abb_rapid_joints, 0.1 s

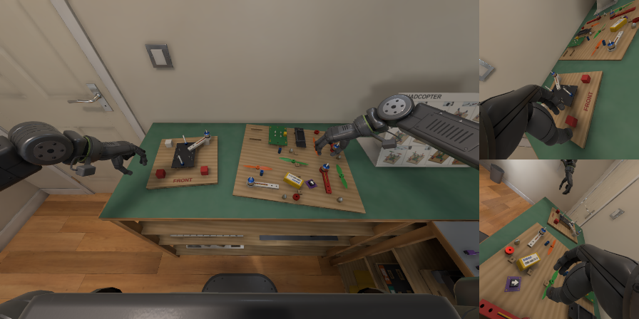R joints 90 69 -96 91 125 -63 -64, 504 -300 156, 2 4 -100, 24 97 4, 30, tips 12 18 104, 20 61 105, 6 61 105, -8 34 55, -18 33 50. L joints 116 92 -117 125 86 -52 4, 429 320 172, 0 -1 -100, -86 50 0, 32, tips 13 -17 104, 20 -62 105, 6 -62 105, -9 -34 55, -18 -33 50. Torso joints 758. Base. Head 0 50. Camera 130 0 564, 64 0 -77, 0 -100 0
T_ROB_R: MoveAbsJ [90.5,68.9,-95.7,91.1,124.6,-63.2,-64.3], vmax, fine, tool0;
T_ROB_R: g_MoveTo 30.1;
T_ROB_R: Set_thumb [12.2,18.1,104.4];
T_ROB_R: Set_index [19.5,60.7,105.0];
T_ROB_R: Set_middle [5.6,60.9,105.0];
T_ROB_R: Set_ring [-8.0,34.2,55.4];
T_ROB_R: Set_little [-18.2,33.1,50.3];
T_ROB_L: MoveAbsJ [115.8,91.8,-117.1,125.2,86.4,-52.2,4.4], vmax, fine, tool0;
T_ROB_L: g_MoveTo 32.4;
T_ROB_L: Set_thumb [12.5,-16.8,104.3];
T_ROB_L: Set_index [20.3,-61.6,105.3];
T_ROB_L: Set_middle [5.5,-62.0,105.2];
T_ROB_L: Set_ring [-8.6,-33.7,55.4];
T_ROB_L: Set_little [-18.2,-32.9,50.1];
Set_torso [757.6];
Set_base [0.0,0.0,0.0];
Set_head [0.1,49.9];

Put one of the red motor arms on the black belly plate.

T_ROB_R: MoveAbsJ [86.0,71.0,-96.5,85.4,128.3,-66.9,-78.0], vmax, fine, tool0;
T_ROB_R: g_MoveTo 30.2;
T_ROB_R: Set_thumb [12.3,18.0,104.4];
T_ROB_R: Set_little [-18.1,33.2,50.3];
T_ROB_L: MoveAbsJ [115.7,91.7,-117.1,125.1,86.3,-52.1,4.4], vmax, fine, tool0;
T_ROB_L: g_MoveTo 32.5;
T_ROB_L: Set_thumb [12.7,-17.4,104.3];
T_ROB_L: Set_index [20.2,-60.9,105.3];
T_ROB_L: Set_middle [5.0,-62.4,105.1];
T_ROB_L: Set_ring [-8.7,-33.8,54.6];
T_ROB_L: Set_little [-18.1,-33.0,50.2];
Set_base [0.1,0.1,0.0];
